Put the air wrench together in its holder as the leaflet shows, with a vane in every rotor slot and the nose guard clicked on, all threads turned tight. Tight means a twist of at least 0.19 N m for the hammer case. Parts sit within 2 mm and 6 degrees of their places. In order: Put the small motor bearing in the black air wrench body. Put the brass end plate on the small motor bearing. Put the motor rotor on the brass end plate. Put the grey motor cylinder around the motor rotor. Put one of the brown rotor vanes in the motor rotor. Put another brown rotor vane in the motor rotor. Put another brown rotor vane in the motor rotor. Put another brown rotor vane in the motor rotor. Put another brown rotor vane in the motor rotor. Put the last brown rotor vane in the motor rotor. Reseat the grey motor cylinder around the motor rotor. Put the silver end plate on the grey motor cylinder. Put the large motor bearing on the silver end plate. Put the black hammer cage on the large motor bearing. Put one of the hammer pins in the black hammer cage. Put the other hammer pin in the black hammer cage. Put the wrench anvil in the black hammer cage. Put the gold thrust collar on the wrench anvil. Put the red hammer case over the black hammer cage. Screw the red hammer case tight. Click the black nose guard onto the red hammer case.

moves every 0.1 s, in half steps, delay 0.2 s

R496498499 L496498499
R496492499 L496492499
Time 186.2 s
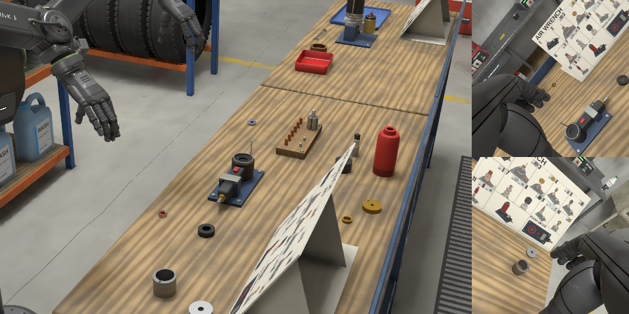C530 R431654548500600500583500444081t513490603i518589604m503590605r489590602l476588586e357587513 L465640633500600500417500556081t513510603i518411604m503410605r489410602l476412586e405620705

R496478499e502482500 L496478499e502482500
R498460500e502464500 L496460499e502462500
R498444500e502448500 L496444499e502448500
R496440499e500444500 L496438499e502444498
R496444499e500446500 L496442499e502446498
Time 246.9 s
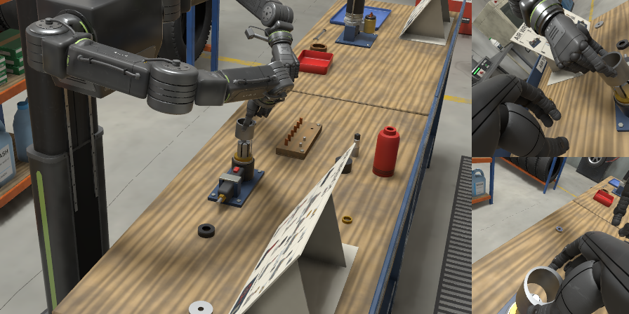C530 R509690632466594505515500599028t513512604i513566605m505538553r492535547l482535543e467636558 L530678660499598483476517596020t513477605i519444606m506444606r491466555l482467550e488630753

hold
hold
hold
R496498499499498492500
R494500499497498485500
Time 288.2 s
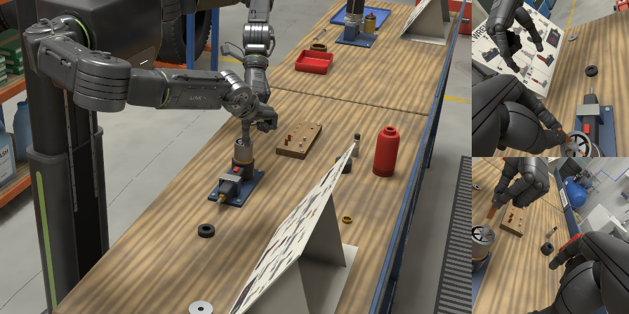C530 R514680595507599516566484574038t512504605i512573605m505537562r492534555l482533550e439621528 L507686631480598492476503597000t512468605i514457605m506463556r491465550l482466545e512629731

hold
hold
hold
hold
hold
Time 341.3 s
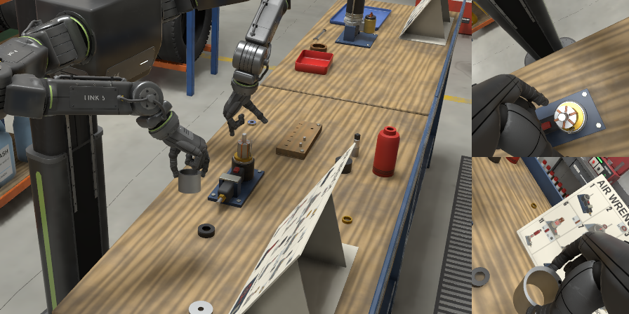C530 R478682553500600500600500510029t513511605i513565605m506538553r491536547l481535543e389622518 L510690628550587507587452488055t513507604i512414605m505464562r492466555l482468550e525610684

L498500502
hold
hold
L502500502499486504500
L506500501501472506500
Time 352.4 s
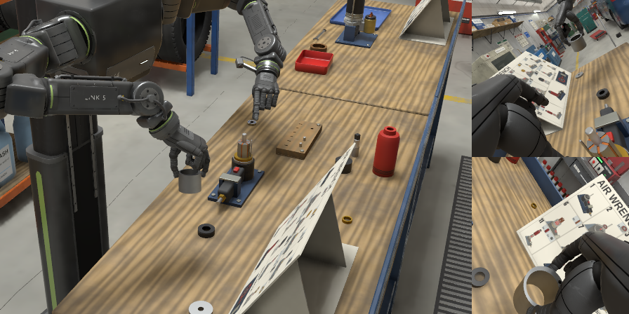C530 R478682553500600500600500510029t512511605i513565605m506538553r491536547l481535543e389621518 L516686638487591461499539592055t513507604i512415605m505464562r492466555l482468550e502636742

L560454594532468493500
L552460583528472493500
L534472557519480495500
hold
hold
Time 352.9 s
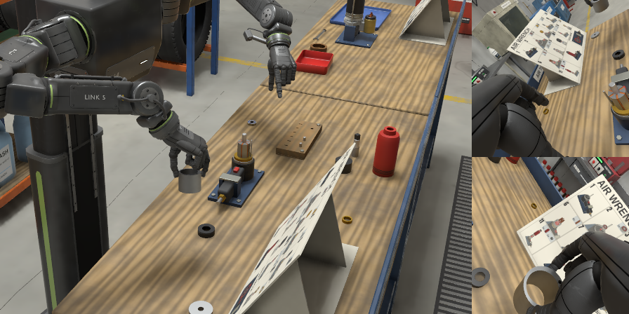C530 R478682554500600500600500510029t512511605i513565605m506538553r491536547l481535543e389621518 L529677659498598481478518596055t513507604i512415605m505464562r492466555l482468550e488630752

hold
hold
hold
L507500493
L527500474
L554500447502500498500
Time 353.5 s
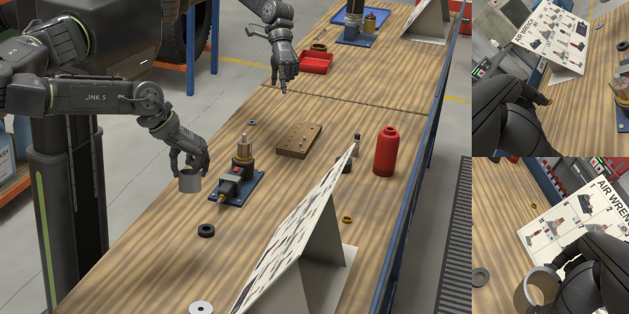C530 R478682554500600500600500510029t512511605i513565605m506538553r491536547l481535543e389621518 L530676660499598483476516596055t513507604i512415605m505464562r492466555l482468550e488630752

L574500414
L583498387
L575498375498500498500
L557496388
L533496420
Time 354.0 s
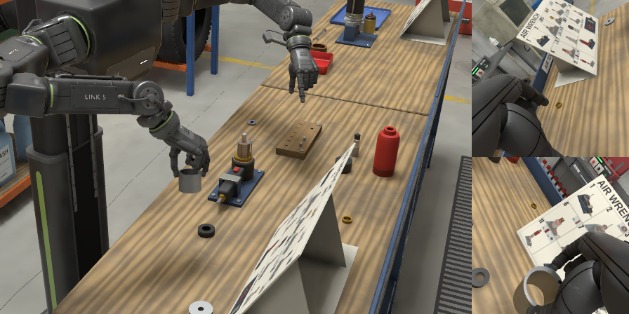C530 R478682554500600500600500510029t512511605i513565605m506538553r491536547l481535543e389621518 L543677645498599484477515596055t513507604i512415605m505464562r492466555l482468550e502632742

L514496458
L503498484498500500500
hold
hold
hold
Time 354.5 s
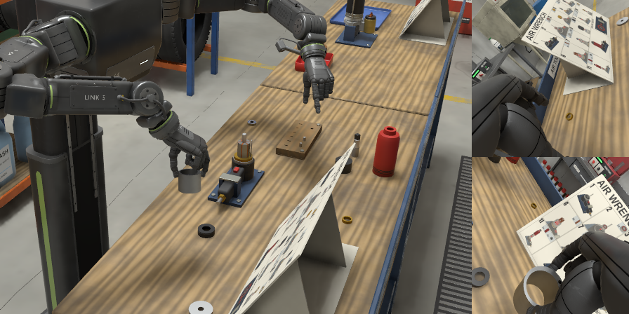C530 R478682554500600500600500510029t512511605i513565605m506538553r491536547l481535543e389621518 L549676632498599483477516596055t513507604i512415605m505464562r492466555l482468550e514634729

R499496504
R506488521502498500500
R514480545504496501500
R530486581506490501500
R542496607508488501500
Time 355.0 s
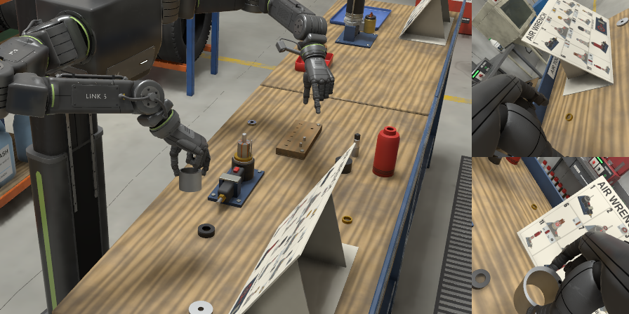C530 R479681556500600501599500510029t512511605i513565605m506538553r491536547l481535543e392620517 L549676632498599483477516596055t513507604i512415605m505464562r492466555l482468550e514635729

R548506627509484504500e636474512
R551510633511484504500e642480521
R551510635512484502500e644486534
R551510635512484502500
R551510635512484500500
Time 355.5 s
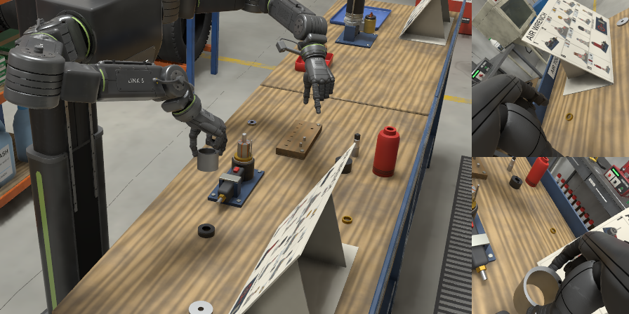C530 R488681578497600506598502519029t512511605i513565605m506538553r491536547l481535543e412616519 L549676632498599483477516596055t513507604i512415605m505464562r492466555l482468550e514634729

R551512635512484500500
R551512635512486500500e622518567
R551510635512486500500e615522573
R551510635514484500500e606524580
R548512630512484500500e593528580
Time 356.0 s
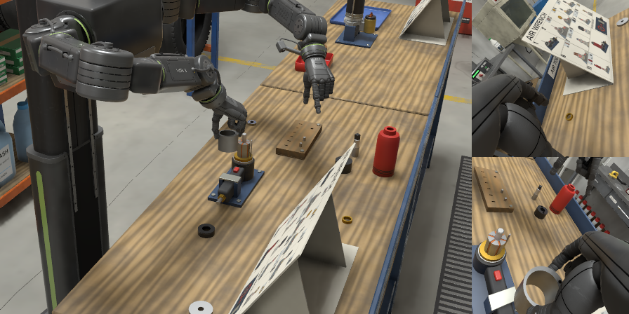C530 R500684609493599514595502531029t512511605i513565605m506538553r491536547l481535543e445618533 L549676632498599483477516596055t513507604i512415605m505464562r492466555l482468550e514634729

R540524607510488500500e576534575
R528530580508492499500e553536554
R516526546e532530536
Re514520515
hold
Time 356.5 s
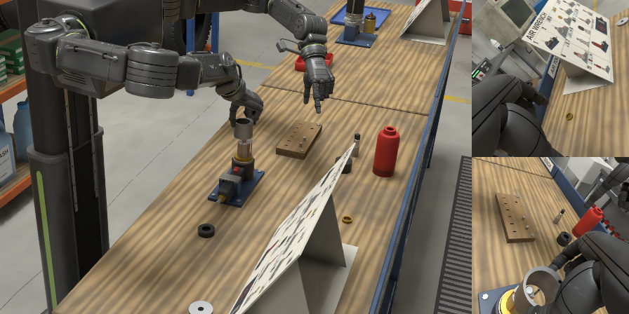C530 R508689630491598519592501539029t512511605i513565605m506538553r491536547l481535543e459623545 L550676632498598483477516596055t513507604i512415605m505464562r492466555l482468550e514635729

hold
hold
hold
R496500497506498501500
R497502495510498502500 L496498499
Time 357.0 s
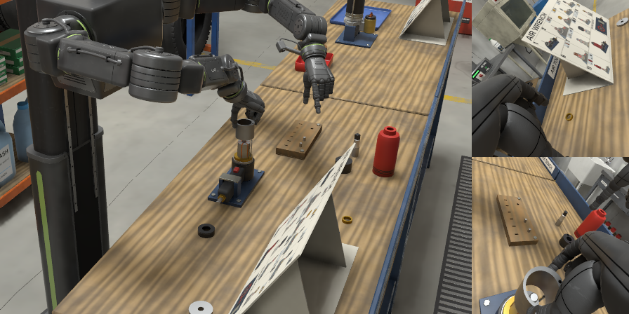C530 R509690631491598520592500539029t512511605i513565605m506538553r491536547l481535543e460625547 L549676632498598483477516596055t513507604i512415605m505464562r492466555l482468550e514634729

R497504493
R497506495
R496506497
R496508499
R496506499
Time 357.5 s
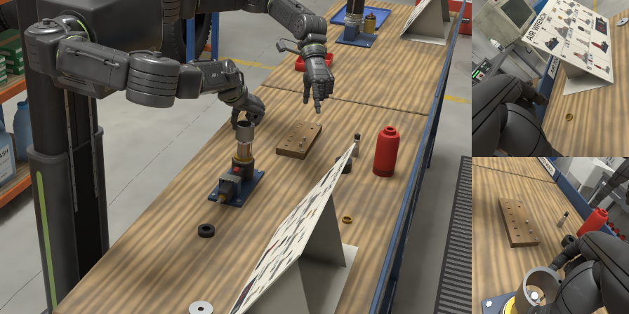C530 R509691630490597524592499540029t512511605i513565605m506538553r491536547l481535543e459627545 L549676632498598483477516596055t513507604i512415605m505464562r492466555l482468550e513634729

R496506499
hold
hold
hold
R498496498
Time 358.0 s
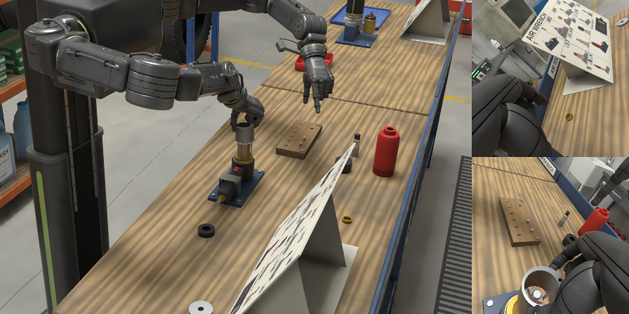C530 R508692631490597524592499540029t513511605i513565605m506538553r491536547l481535543e459628545 L549676632498598483477516596055t513507604i512415605m505464562r492466555l482468550e514634729

R498490498
R498490498
hold
R496494501
hold
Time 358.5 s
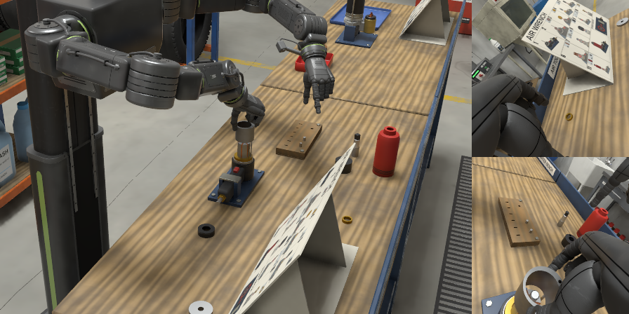C530 R509691630490597524592499540029t513511605i513565605m506538553r491536547l481535543e459627545 L549676632498598483477516596055t513507604i512415605m505464562r492466555l482468550e514635729

hold
hold
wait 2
R496496499502500500500e500492500
R496498499502500502500
R496500499
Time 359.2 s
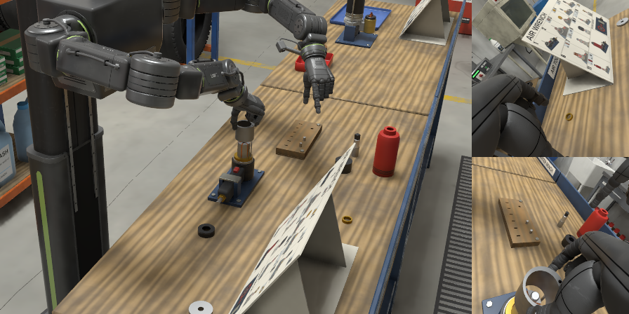C530 R509691631490597524592499540029t513511605i513565605m506538553r491536547l481535543e459627545 L549676632498598483477516596055t513507604i512415605m505464562r492466555l482468550e513634729

R498504500
R498504500
R498506500
hold
hold
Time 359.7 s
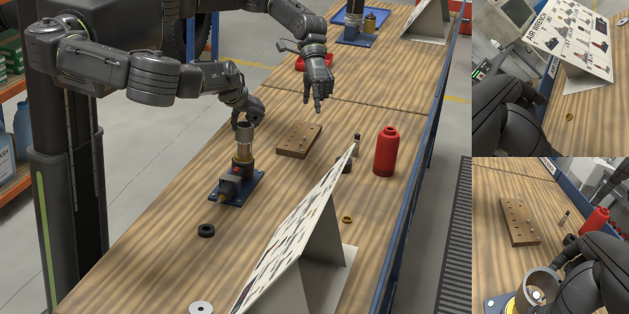C530 R509692631489596525592500540029t513511605i513565605m506538553r491536547l481535543e460627546 L549676632498598483477516596055t513507604i512415605m505464562r492466555l482468550e513634729

hold
hold
R496502499
R496508499
R496514499502500500500
R496518499
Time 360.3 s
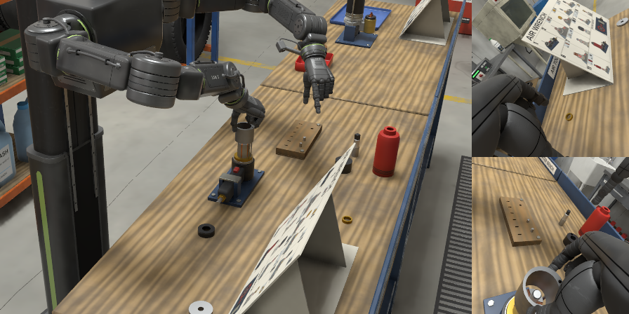C530 R509692631489596525592500540029t513511605i513565605m506538553r491536547l481535543e460627546 L549676632498598483477516596055t513507604i512415605m505464562r492466555l482468550e513634729

R496524499
R496530499
R496534499
R496536499
R496532499
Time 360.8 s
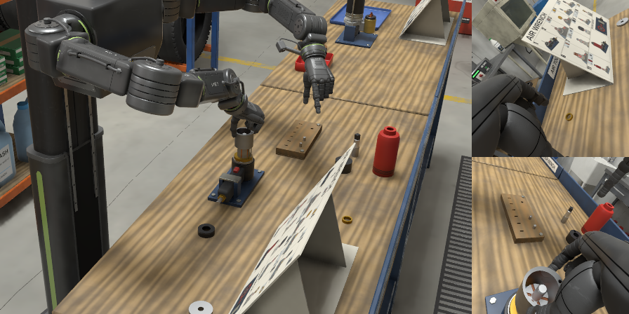C530 R508698631489596525592500540029t513511605i513565605m506538553r491536547l481535543e460632546 L549676632498598483477516596055t513507604i512415605m505464562r492466555l482468550e513634729

R496524499
R496514499500500498500
hold
hold
hold
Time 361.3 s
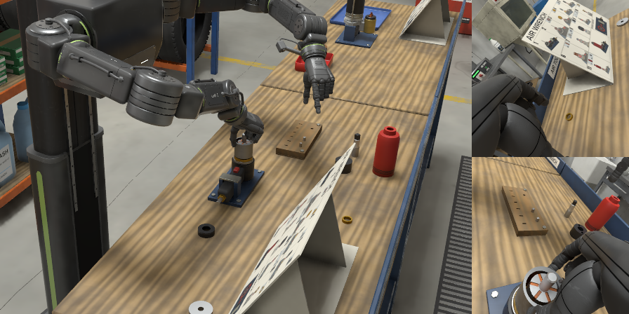C530 R508703631489596525592500540029t512511605i513565605m506538553r491536547l481535543e460636546 L549676632498598483477516596055t513507604i512415605m505464562r492466555l482468550e513634729

Rt501515498i502486498 L490496512500514498500t500497500i500503500
R498500500500498500500t500505500i500495500 L484494523500528498500t500491500i500508500
Rt500499500i500501500 L478494535500540500500t500490500i500510500
R498494500t500499500i500501500 L475492536500544500500t500495501i500504501m500500499r500500499l500500499
R496468497t500498500i500502500e502474500 L475494536500544500500t500500499i500501500m500499500r499500500l500499500
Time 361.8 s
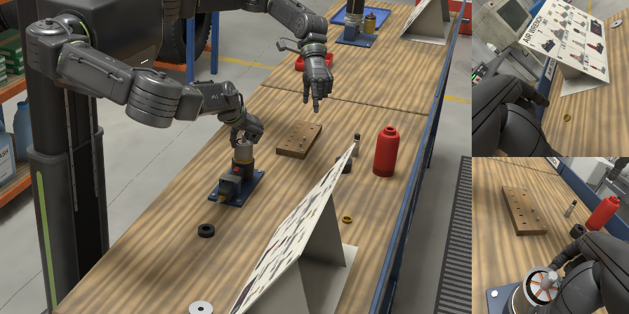C530 R508704631489596526592500540029t512510605i513566606m506538553r491536547l481535543e460637546 L548676634498599483483516597049t513503605i512419605m505464562r492466555l482468550e513634730

R496442491500502500500t500498500i500502500e496450489 L475492536500544500500t500499500
R489438457498502500500t500495500i500506500m500500501r500499501l500500501e477440469 L475492536500544502500t500496500i500504500m500500499e500496502
R482454420494502499500t500494500i500508500m500499505r500499504e454446449 L476494534500544502500t500499500i500501500m500501500e500496500
R476482386492502497500t500496500m500498506r500499503l501498504e435460433 L482494523500532500500i500501500l500501500e503498496
R474504371492502497500m500499506r500499506l501498505 Lt500496500i500505500m500500499r500500499l500500499
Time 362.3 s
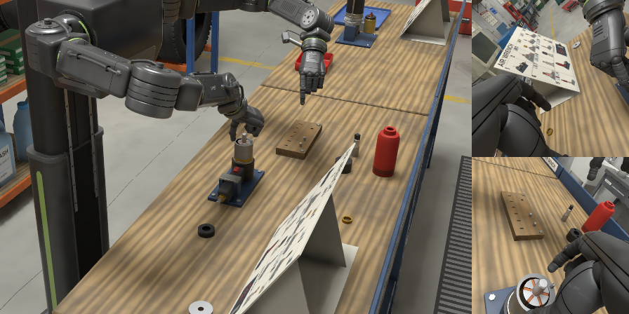C530 R508697629489596525592500540035t512507605i513570606m506538553r491536547l481535543e459631545 L544675642493598484514517598040t513497605i512424606m505463562r491466555l482467550e511635732

R473520365492500497500m500500505 Lt500501500i500499500m500500501r501500500l501500500
R473526365492500499500r500499504 Lt500496500i500504500m500499500l501500500
R473526365492500499500r500500502l500500501e422482449 Lt500500499i500499500m500500501r500500501
R473526367490502498500l500500501e425476456 L498498502t500497500i500503500m500500499r499500500
R473526367491502496500l500500501e422488460 Lt500501500i500498500m500500501
